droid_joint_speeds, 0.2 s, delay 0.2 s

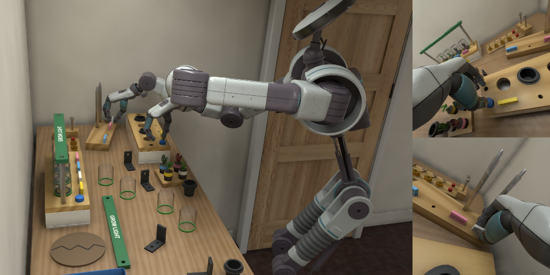R joints 67 22 -17 71 33 -60 -4, 973 -287 919, 21 4 -98, 96 20 21, 5, tips 22 45 153, 34 69 155, 9 71 154. L joints 118 22 -106 108 60 -96 126, 687 -14 985, 0 -1 -100, -79 -61 1, 33, tips 21 -31 154, 34 -85 155, 9 -85 155. Torso joints 482. Base. Camera 326 1684 1732, 8 -92 -39, -99 -13 9

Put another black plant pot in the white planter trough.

[0.10, 0.03, 0.02, 0.10, 0.03, -0.16, 0.04, 1.00, 0.000, 0.000, 0.000, 0.000, 0.000, 0.000, 0.000, 0.000, 0.000, 0.10, 0.38, -0.07, 0.35, 0.05, -0.09, 0.18, 0.55, 0.000, 0.037, 0.000, 0.001, -0.037, 0.000, 0.000, -0.037, 0.000, 0.000, 0.000, 0.000, 0.00]
